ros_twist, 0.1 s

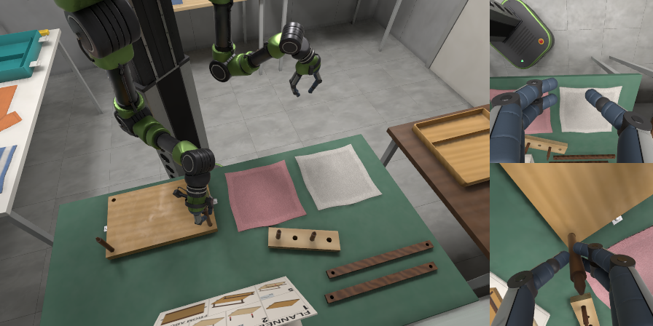R 339 -297 920, 0 6 -100, -36 93 5, 5, tips 0 -10 145, 12 11 146, -12 13 146. L 374 294 1068, 0 0 -100, 72 70 0, 36, tips 0 27 145, 12 -26 147, -12 -26 146. Base. Camera 722 -533 1773, -38 46 -80, 81 59 -4

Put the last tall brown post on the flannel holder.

right_twist: {linear: {x: 0.003, y: 0.000, z: -0.048}, angular: {x: 0.00, y: 0.00, z: 0.00}}
right_gripper: {position: 0.000}
right_thumb: {thumb_x: 0.000, thumb_y: 0.000, thumb_z: 0.000}
right_index: {index_x: 0.000, index_y: 0.000, index_z: 0.000}
right_middle: {middle_x: 0.000, middle_y: 0.000, middle_z: 0.000}
left_twist: {linear: {x: 0.000, y: 0.000, z: 0.000}, angular: {x: 0.00, y: 0.00, z: 0.00}}
left_gripper: {position: 0.036}
left_thumb: {thumb_x: 0.000, thumb_y: 0.000, thumb_z: 0.000}
left_index: {index_x: 0.000, index_y: 0.000, index_z: 0.000}
left_middle: {middle_x: 0.000, middle_y: 0.000, middle_z: 0.000}
cmd_vel: {linear: {x: 0.000, y: 0.000}, angular: {z: 0.00}}
